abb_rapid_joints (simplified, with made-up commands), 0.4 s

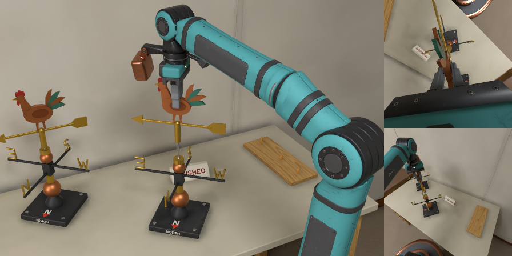R joints 0 -11 90 0 101 -33, 527 0 417, 0 0 -100, -55 84 0, 18. Camera -389 770 992, 65 -59 -48, -67 -74 -1
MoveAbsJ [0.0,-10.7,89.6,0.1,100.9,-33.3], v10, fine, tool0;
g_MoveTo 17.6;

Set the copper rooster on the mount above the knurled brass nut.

MoveAbsJ [0.0,-11.7,95.0,0.1,96.4,-33.3], v100, fine, tool0;
g_MoveTo 0.5;
